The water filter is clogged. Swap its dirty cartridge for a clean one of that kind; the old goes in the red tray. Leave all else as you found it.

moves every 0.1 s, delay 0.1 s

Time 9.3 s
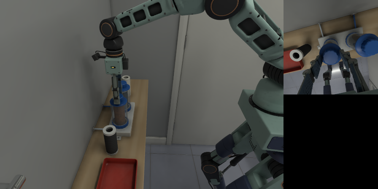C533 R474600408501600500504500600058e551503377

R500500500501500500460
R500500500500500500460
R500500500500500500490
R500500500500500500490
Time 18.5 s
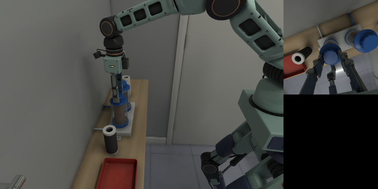C533 R474599408500600500515500599045e552503376

R500500500500500500490
R500500500500498500490
R500500500500487500500
R500499500500473500500
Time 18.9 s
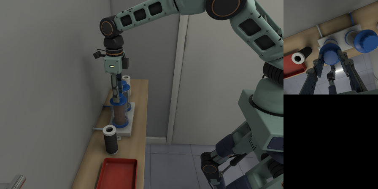C533 R474599408500600500514500599045e552503376

R500499500500461500500
R500499500501452500500
R500498500501448500500
R500498500501448500500
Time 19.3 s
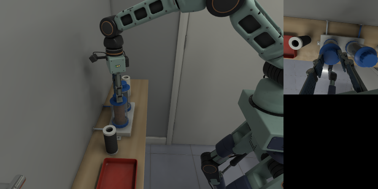C533 R474599408500600500460500592045e553501379

R500498500501447501500
R500497500501448501500
R500497500501448501500
R500497500501447501500
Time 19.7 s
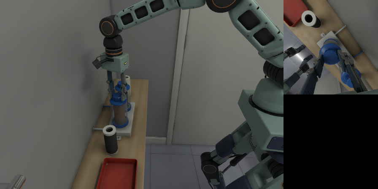C533 R474599408501600500407501537045e553500385

R500497500500447501500
R501497500500448501500
R501497500500448501500
R501497500500448501500
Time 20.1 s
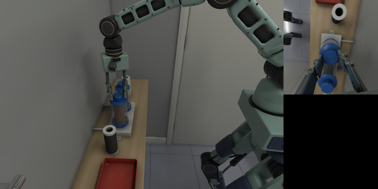C533 R474599408501600501408501460045e555499390

R501497500500447501500
R501497500499447501500
R501497500499447501500
R501497500500448500500
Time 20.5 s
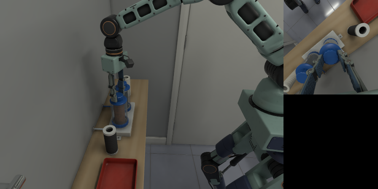C533 R474599408500600501454501411045e556498395

R501497500500448500500
R501497500500448500500
R501497500500447500500
R501497500500447500500
